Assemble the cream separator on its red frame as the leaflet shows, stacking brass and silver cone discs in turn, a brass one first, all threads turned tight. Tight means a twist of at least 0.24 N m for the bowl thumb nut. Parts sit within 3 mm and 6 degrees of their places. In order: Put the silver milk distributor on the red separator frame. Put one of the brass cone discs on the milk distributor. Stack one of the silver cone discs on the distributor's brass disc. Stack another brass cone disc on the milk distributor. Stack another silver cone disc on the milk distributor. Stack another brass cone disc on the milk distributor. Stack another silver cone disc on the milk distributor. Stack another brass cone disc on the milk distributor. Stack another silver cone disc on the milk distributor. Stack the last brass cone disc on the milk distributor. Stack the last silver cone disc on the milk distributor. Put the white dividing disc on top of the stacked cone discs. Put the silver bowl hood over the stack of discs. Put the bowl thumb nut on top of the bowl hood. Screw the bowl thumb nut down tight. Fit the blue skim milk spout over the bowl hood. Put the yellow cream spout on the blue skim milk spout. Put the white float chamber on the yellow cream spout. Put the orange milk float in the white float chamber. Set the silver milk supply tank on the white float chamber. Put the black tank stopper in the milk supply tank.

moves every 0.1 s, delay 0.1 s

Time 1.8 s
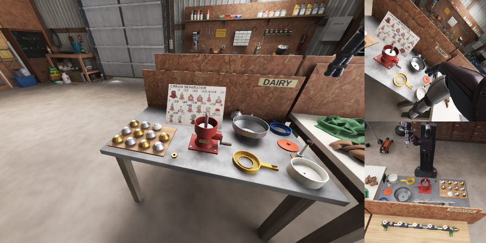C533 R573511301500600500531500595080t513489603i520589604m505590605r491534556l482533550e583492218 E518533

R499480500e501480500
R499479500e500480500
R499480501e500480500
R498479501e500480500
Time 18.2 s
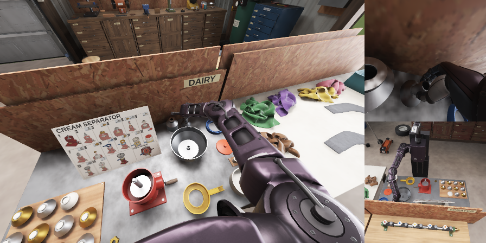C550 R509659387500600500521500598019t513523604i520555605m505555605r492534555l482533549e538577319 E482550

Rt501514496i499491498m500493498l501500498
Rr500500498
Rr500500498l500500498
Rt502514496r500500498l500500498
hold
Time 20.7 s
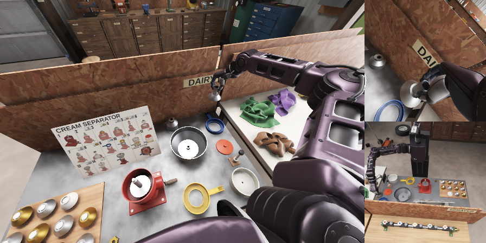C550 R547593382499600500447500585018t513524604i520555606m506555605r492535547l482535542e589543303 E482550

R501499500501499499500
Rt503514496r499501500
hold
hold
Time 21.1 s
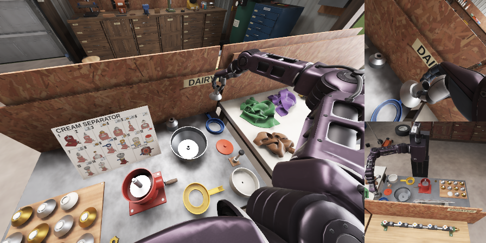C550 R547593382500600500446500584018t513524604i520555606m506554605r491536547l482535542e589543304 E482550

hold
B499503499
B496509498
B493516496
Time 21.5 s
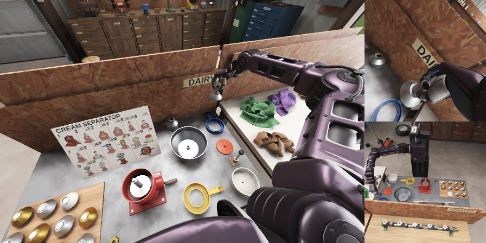C550 R547594382500600500446500584018t514524604i520555606m506554605r491536547l482535542e589543303 E482550

B491522494
B488528493
B485534491
B483540490
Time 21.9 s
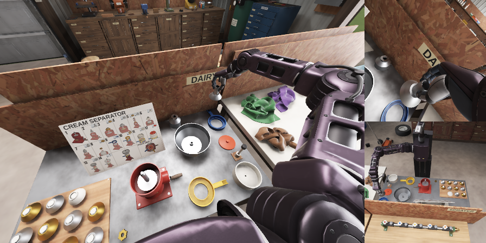C550 R547594382500600500446500584018t514524604i520555606m506554605r491536547l482535542e589543303 E482550

B482545489
B480550487
B478553486
B476557485
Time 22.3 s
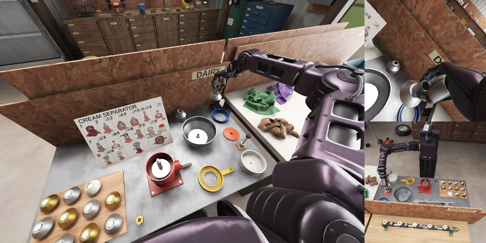C550 R547594382500600500446500584018t514524604i520555606m506554605r491536547l482535542e591543306 E482550

B475560485
B474563484
B473565483
B473566483
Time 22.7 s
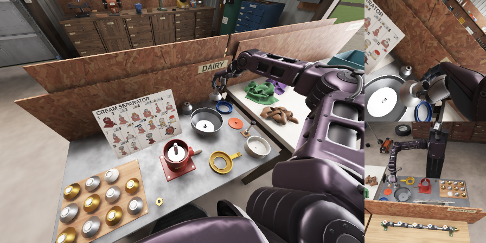C550 R547594382500600500446500584018t514524604i520555606m506554605r491536547l482535542e591543307 E482550

Rt500514496i498491497 B473567483
B473566483
R499499499 B473565483
B473565483
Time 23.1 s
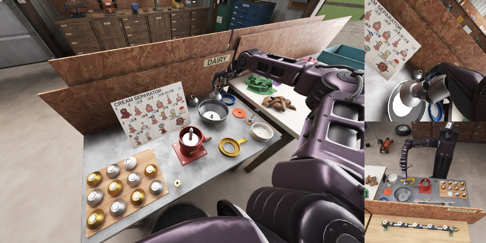C550 R547593382500600500446500584018t513524604i520554605m506554605r491536547l482535542e592543307 E482550

B475563484
B476559485
B476557485
B478552487
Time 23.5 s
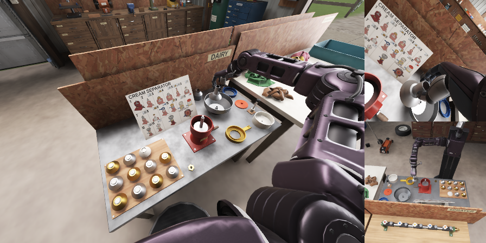C550 R547593382500600500446500584018t512524604i520554605m506554605r491536547l482535542e590543304 E482550

B480549488
B482543489
B484539490
B486534491
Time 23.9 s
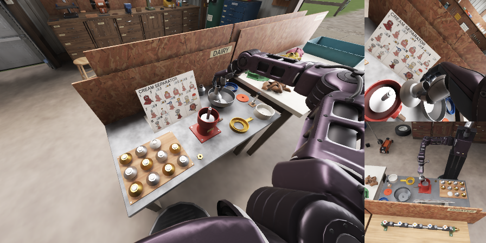C550 R548593382500600500446500584018t512524604i520554605m506554605r491536547l482535542e591543306 E482550

B489527493
B491521495
Rt503515496 B493515496
B496508497
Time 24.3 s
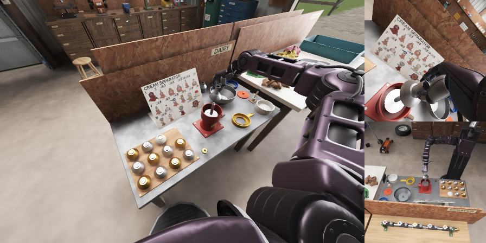C550 R548594383500600500446500584018t512524604i520554605m506554605r491536547l482535542e590543305 E482550

hold
hold
hold
hold
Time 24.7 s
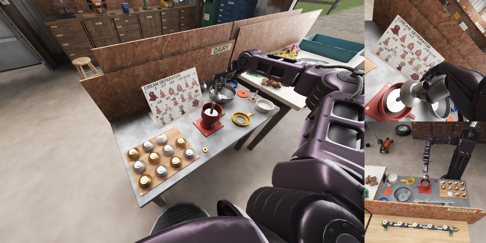C550 R547594382500600500446500584018t513524604i520555605m505554605r491536547l482535542e589543303 E482550

R498498498500500500500
hold
hold
R501507501
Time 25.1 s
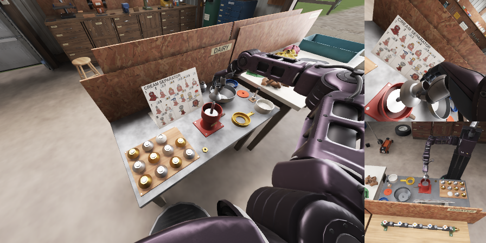C550 R547594382500600500446500584018t513524604i520555605m505554605r491536547l482535542e589543304 E482550

R502514503
R501516503500499500500
R500515502t501515496
R499509500
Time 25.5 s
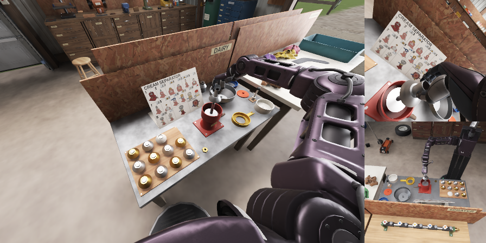C550 R548600384500600500445500584018t513524605i520555605m505554605r491536547l482535542e588546305 E482550

hold
hold
hold
hold
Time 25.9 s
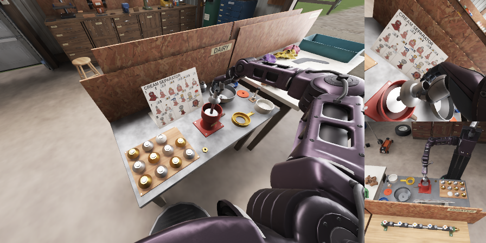C550 R548601384500600500445500584018t513524605i520554605m505554605r491536547l482535542e588546305 E482550

hold
hold
R500508498
R500518498
R500524499
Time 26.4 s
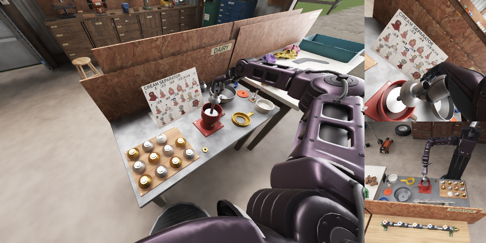C550 R548603384500600500445500584018t513524605i520554605m505554605r491536547l482535542e588547305 E482550

R499524499
R499524498
R499524498
R499524499500500499500e494507506
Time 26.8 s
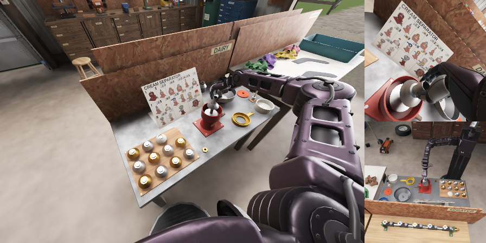C550 R548615384500600500445500584018t513523605i520554605m505554605r491536547l482535542e587552307 E482550

R499523499
R499520499500500500500
R499517498
R499512498
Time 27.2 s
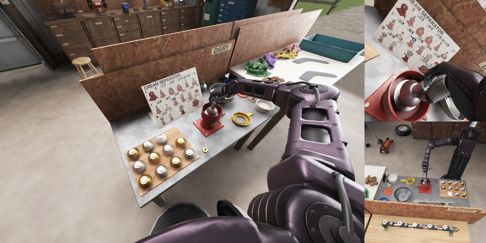C550 R548624384500600499445501584018t513523605i520554605m506554605r491536547l482535542e585555308 E482550

R500508498
hold
R499500499
hold
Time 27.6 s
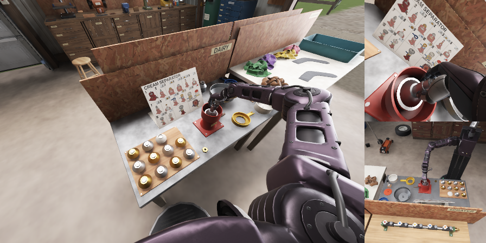C550 R548628384500600499445501584018t513524605i520554605m506554605r491536547l482535542e584557309 E482550

hold
Rt500511497i500494499m500496499
Rt500504499i500498499m500499499
Rt500499500i500501500m500501500
Rt500497500i499503500m500503500
Rt500495500i499505500m500505500
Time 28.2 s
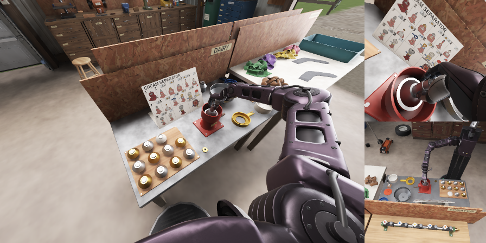C550 R548628384500600499445501584021t513522605i520556605m506555605r491536547l482535542e584557309 E482550

Rt500489500i500511500m500511500r500499504l500499503
Rt500492500i500508500m500508500r500499503
Rr500498506l501498505
Rr500500503l500499502
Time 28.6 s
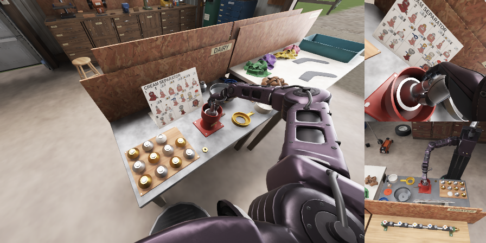C550 R548628384500600499445500584038t513514605i520565606m506564605r491535550l481534545e584557309 E482550

Rr500500503
Rl500500501
Rr500500502
hold
Rt500501500l501500501
Rl501500501
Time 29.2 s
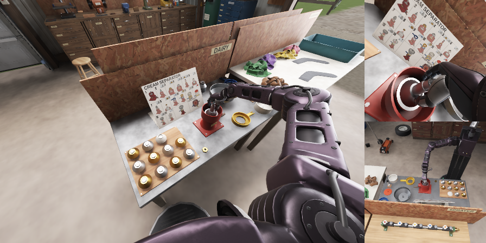C550 R548628384500600499445501584040t513513605i520566606m506565605r491535554l482533548e584557309 E482550

R499498498r500499501l500500501
R499490498l500500501
R500482499l500500501
R500477499
R499476499
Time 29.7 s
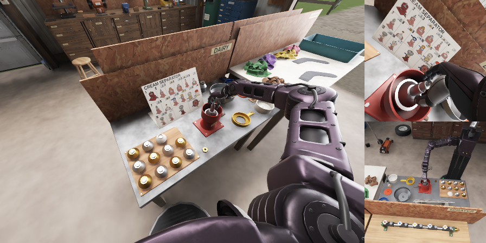C550 R548623384500600500445500584040t513513605i520566606m506565605r491534555l482533549e585555308 E482550

R497478497500499500500
R494481495500498500500t500494500i500506500m500506500
R485489488499495500500t500482500i500517500m500518500
R475498480499491499500t500480499i500520499m500520500e501493498
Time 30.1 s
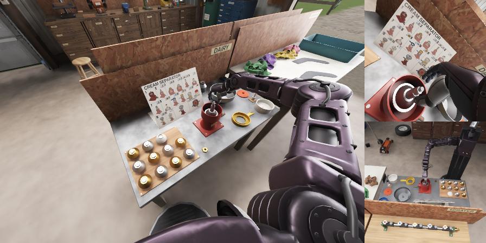C550 R545614382500600499442501581052t512507605i520572606m506572605r491534555l482533550e587551306 E482550

R467506473499488499500i500514499
R462511469499486499500
R461515468499485499500
R460518468498485499500t500499500
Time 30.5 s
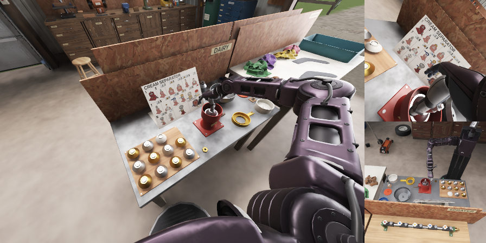C550 R531619370502600498427503568080t512493604i520586605m506586605r491534555l482533550e586550307 E482550

R461520469498486499500e487502509
R462522469499486499500
R464525470499485499500
R466528471499485499500
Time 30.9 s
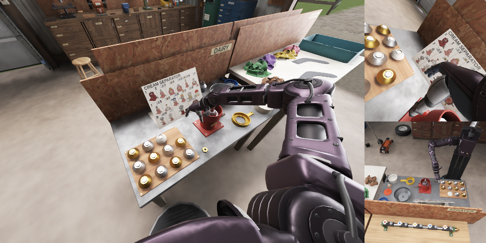C550 R517627358505600497416505554080t512492604i520586605m506586605r491534555l482533550e582552310 E482550

R467532473499485499500
R470535475500486499500
R475538479500486499500
R481538484500487499500e476522508
